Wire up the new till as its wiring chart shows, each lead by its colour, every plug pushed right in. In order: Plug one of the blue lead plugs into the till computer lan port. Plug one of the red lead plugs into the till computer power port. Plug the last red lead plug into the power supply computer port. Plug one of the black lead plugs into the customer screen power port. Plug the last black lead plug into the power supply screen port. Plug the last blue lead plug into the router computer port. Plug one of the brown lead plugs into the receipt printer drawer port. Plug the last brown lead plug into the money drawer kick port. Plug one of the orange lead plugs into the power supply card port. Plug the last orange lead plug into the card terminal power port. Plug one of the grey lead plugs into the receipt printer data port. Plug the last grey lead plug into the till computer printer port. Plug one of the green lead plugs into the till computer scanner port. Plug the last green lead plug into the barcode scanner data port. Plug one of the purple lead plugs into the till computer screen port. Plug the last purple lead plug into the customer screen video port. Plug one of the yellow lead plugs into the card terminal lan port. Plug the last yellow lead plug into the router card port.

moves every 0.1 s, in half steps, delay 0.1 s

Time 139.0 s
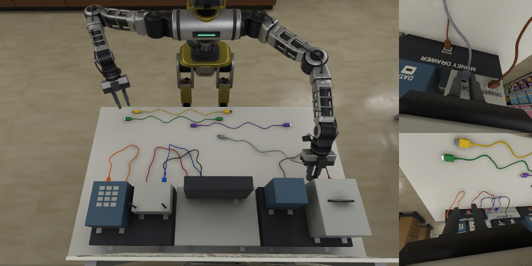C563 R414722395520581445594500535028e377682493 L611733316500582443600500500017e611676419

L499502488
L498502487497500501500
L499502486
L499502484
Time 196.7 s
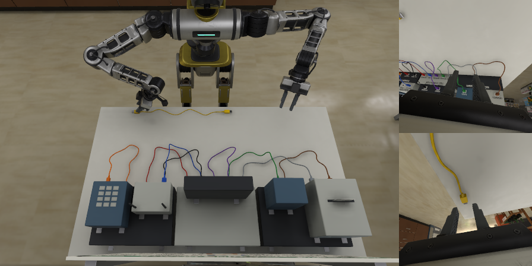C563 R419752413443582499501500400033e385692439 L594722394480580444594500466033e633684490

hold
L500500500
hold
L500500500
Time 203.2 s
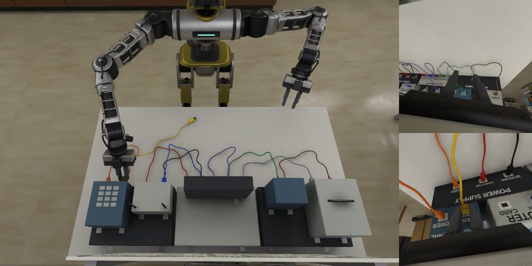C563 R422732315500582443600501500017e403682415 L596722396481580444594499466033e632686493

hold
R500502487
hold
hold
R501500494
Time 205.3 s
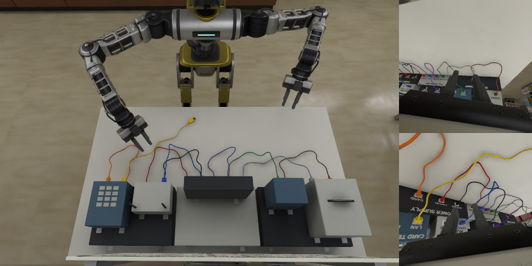C563 R444729351543582461566502575033e385682435 L596722396481581444594499466033e632685494

R579530582502432501500e507512490
R579528582502432501500e510510485
R576528583502432501500e517514477
R573528584500432500500e518514475
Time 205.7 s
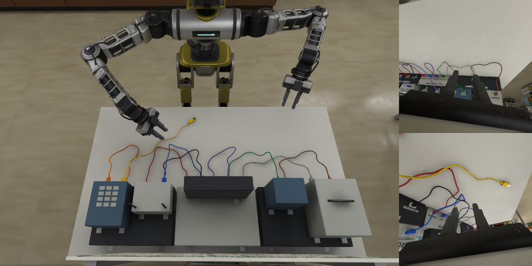C563 R461736369556582487520502598033e386685434 L596722396481581444594499466033e632685494

R571526583500432500500
R571526583502432501500
R568530581502434501500
R553542567500438500500
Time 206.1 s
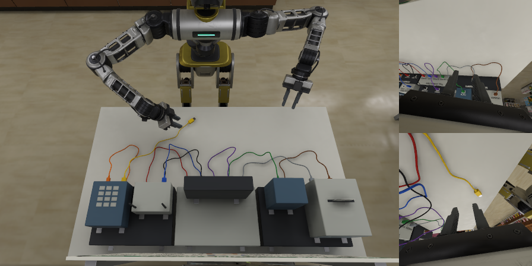C563 R477741387554582516469502595033e392688427 L596722396481581444594499466033e632686494

R536554548500442500500
R521552529502456501500
R510542515502470501500
R503522504500484500500
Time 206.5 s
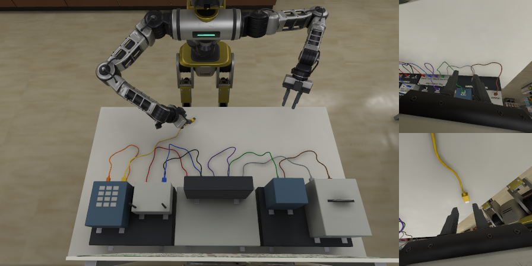C563 R484752397544582536436501577033e401695419 L596722395481581444594499466033e632686493

R500508500
hold
R500500500
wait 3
R498498499
hold
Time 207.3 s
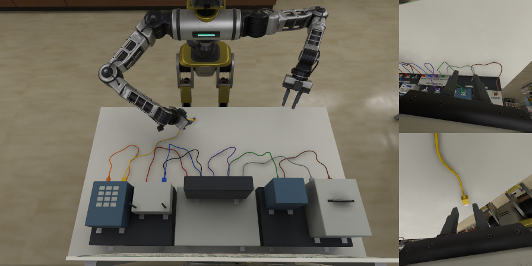C563 R484754397542582538432501574033e403696418 L596722396481581444594499466033e632686493

hold
hold
R510518510500502500500e503502499
R517536518502504501500e508510498
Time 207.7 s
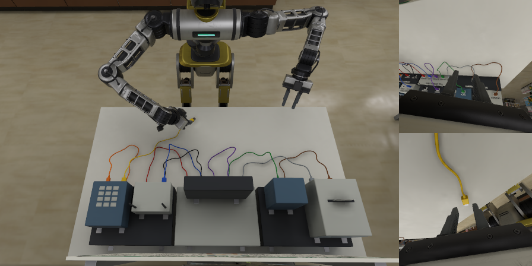C563 R484754397543582538433501574033e403696418 L596722396481581444594499466033e632686493

R516542517
R509538509
R505522503
hold
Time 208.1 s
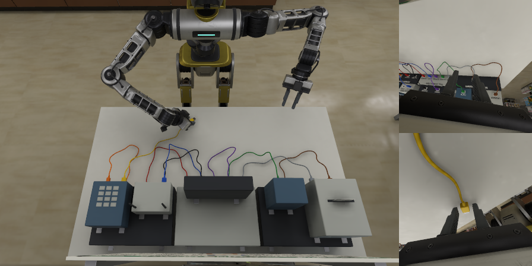C563 R487762400543582538434500575033e405699418 L596722396481581444594499466033e632685494

hold
R498500499500502500467
hold
R500500500500500500500
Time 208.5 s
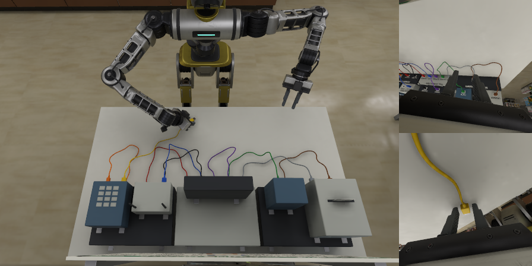C563 R487762400543582537434500575018e405700418 L596722396481581444594499466033e632685494

hold
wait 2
R499478497500506500500
R496456491500514500500
R491446479500530500500
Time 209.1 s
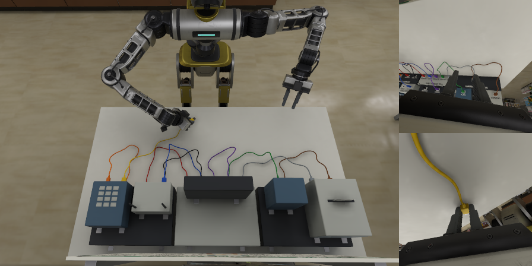C563 R487761400543582537435500576017e404699418 L596722395481581444594499466033e632685494

R487444466500548500500
R483444455501560498500e460466529
R479448446501562498500
R477456436500562500500
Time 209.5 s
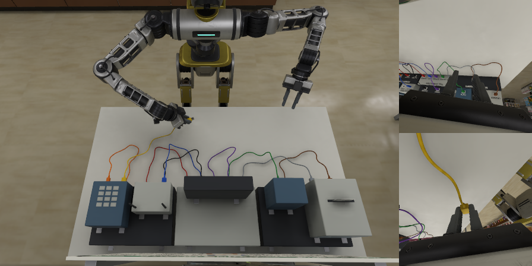C563 R484750394551582524458500591017e397693423 L596722395480581444594499466033e632685494

R476464431500564500500
R473468427500564500500
R469470427500564500500
R464474427500564500500
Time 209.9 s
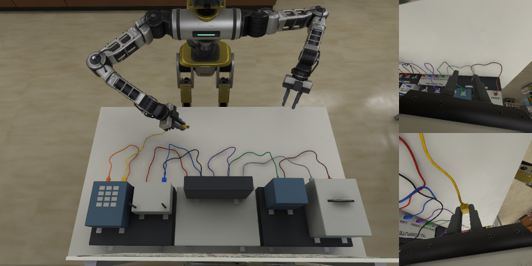C563 R478740378557582494510500599017e392688427 L596722396481581444594499466033e632685494

R459480428500564500500e493480505
R452484432500564500500
R449486434498564499500
R444488434500564500500
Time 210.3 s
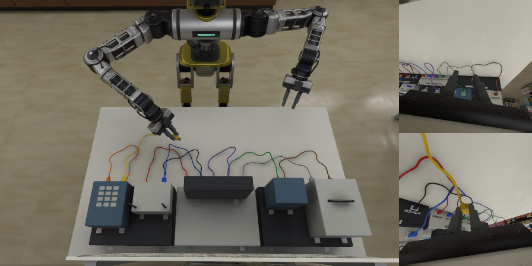C563 R470735363548582469555500584017e390685428 L596722396481581444594499466033e632685494

R442490435500564500500
R443488436500566500500
R446486435500566500500
R450484433500564500500e526490468
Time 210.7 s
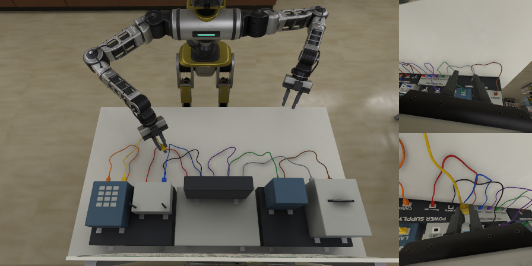C563 R457733349528582450588500548017e391684427 L596722396481581444594499466033e632685494

R452484429500560500500e534486461
R462494419500548500500
R474506412500532500500
R487514425498516499500
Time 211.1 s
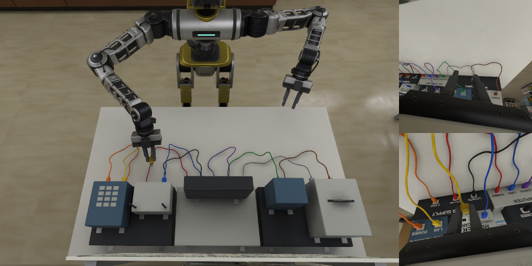C563 R447730332504582443600500507017e399682419 L596722396481581444594499466033e632685494

R496512448
R500508475
hold
hold
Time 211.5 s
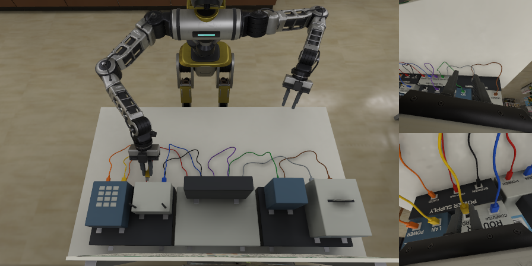C563 R445732321500582442600499500017e406684413 L596722395481581444594499466033e632685494

R500500500
hold
R500500496502500501500
R500498491501500503500
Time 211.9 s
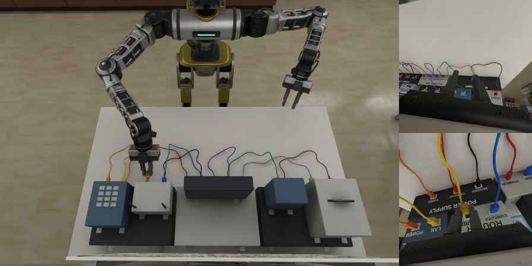C563 R445733320501582442600499500017e406684413 L596722396481581444594499466033e632685494

R499496488
R499498488
R499498488
R499500488
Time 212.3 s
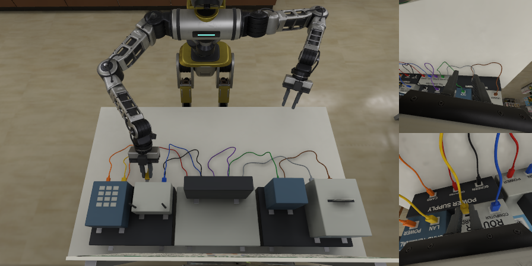C563 R445732318500582443600500500017e408684412 L596722396481581444594499466033e632685494

R499500488
R501500489
R501500489
R500500487
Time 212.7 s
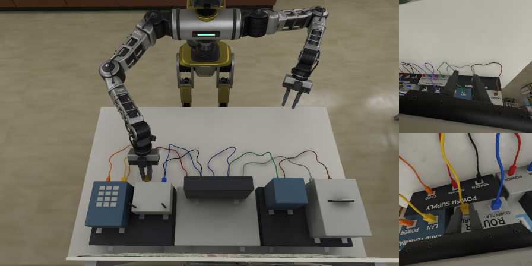C563 R445732316500582443600501500017e410684410 L596722396481581444594499466033e632685494

R501500485497498501500
R501500485
R502500483
R501500480496500498500
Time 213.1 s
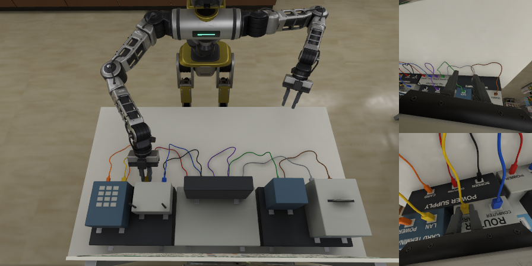C563 R445732314499582443600501501017e412684409 L596722396481580444594499466033e632685494

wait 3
R500500487496500500500
R501500485494500499500
R500500482
hold
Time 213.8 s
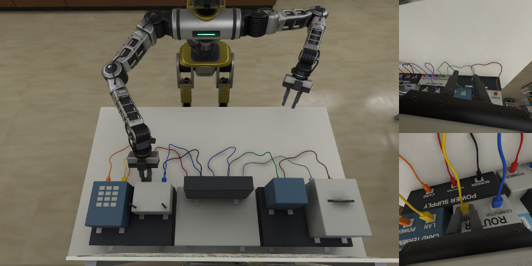C563 R445732313500582443600501500017e413684409 L596722396481580444594499466033e632685494

hold
R500500491
R499500497494500499516
R501500498
